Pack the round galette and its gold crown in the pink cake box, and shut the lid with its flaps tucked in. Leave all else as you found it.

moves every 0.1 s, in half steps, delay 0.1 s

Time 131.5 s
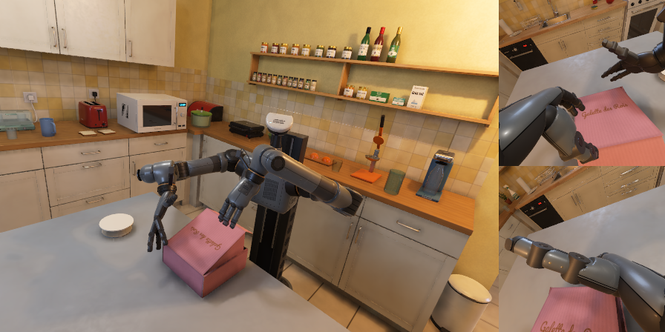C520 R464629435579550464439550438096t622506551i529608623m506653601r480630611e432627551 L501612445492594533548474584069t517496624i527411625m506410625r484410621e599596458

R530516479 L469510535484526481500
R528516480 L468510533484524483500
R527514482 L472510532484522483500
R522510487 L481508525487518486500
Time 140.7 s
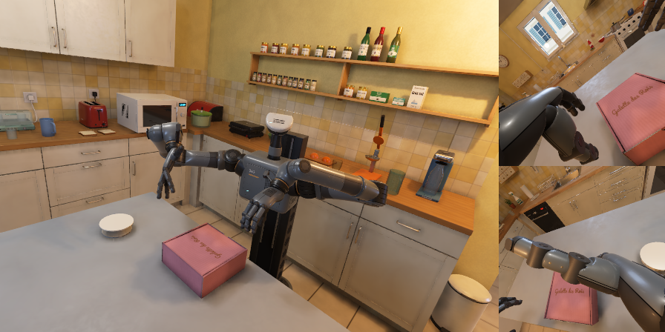C520 R458600472578550463439550439096t622506551i529608623m506653601r480628613e423617576 L522618439485597481562524574069t517496624i527410625m506410624r484410621e633593474

hold
hold
hold
hold
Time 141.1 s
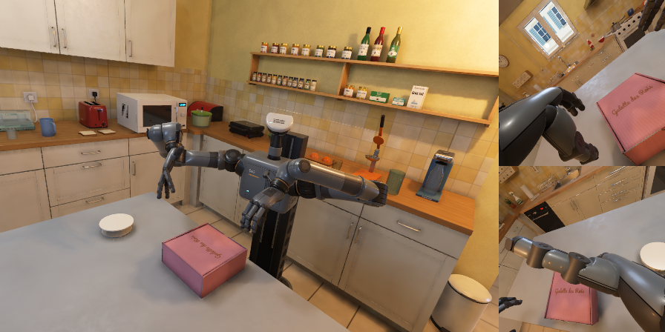C520 R458600472578550463439550439096t622506551i529608623m506653601r480628613e423617576 L522618439485597481562524574069t517496624i527410625m506410624r484410621e633593474

hold
hold
hold
hold
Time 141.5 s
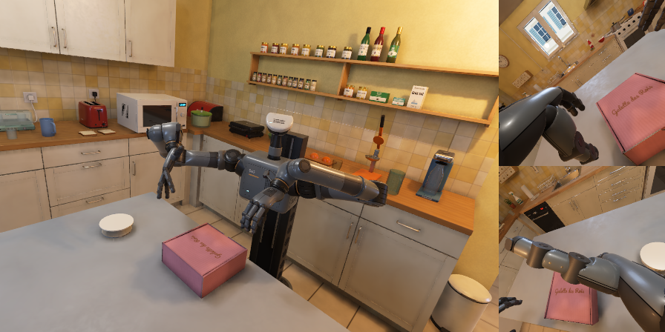C520 R458600472578550463439550439096t622506551i529608623m506653601r480628613e423617576 L522618439485597481562524574069t517496624i527410625m506410624r484410621e633593474

done
